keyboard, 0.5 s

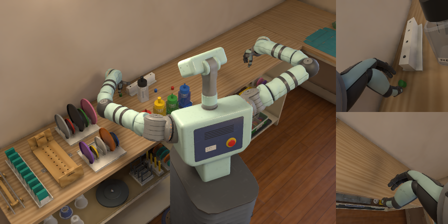R 452 1158 1660, 0 100 1, -23 -1 97, 30, tips 13 18 104, 20 61 105, 6 61 105. L -282 1317 1612, 0 100 0, 4 0 -100, 33, tips 13 -16 104, 20 -62 106, 5 -62 105. Base. Camera 1361, 0 68 73, 100 0 0

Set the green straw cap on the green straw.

R> x1 L> d1 f25 w1 x11 thumb 0 -5 0 index 0 6 0 middle 0 5 0
